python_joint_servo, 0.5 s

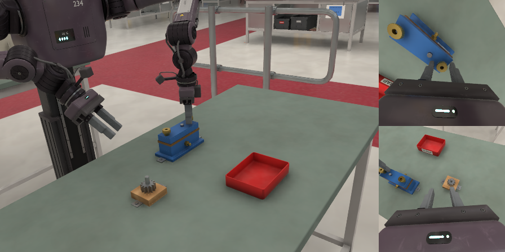R joints 53 66 -66 127 -41 -29 -87, 495 -121 177, 58 40 -71, 57 -82 0, 39. L joints 104 39 -124 103 -63 5 -165, 466 191 95, 0 0 -100, -67 74 0, 39. Torso joints 829. Base. Camera 1230 -542 552, -66 63 -42, 71 70 -6
right.servo_j([0.917, 1.153, -1.159, 2.217, -0.722, -0.509, -1.526])
right.gripper.move(0.039)
left.servo_j([1.807, 0.675, -2.158, 1.796, -1.105, 0.084, -2.886])
left.gripper.move(0.039)
torso.move(0.829)
base.move(0.000, 0.000, 0.000)

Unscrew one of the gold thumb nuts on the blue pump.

left.servo_j([1.807, 0.676, -2.156, 1.796, -1.108, 0.084, -2.878])
left.gripper.move(0.000)
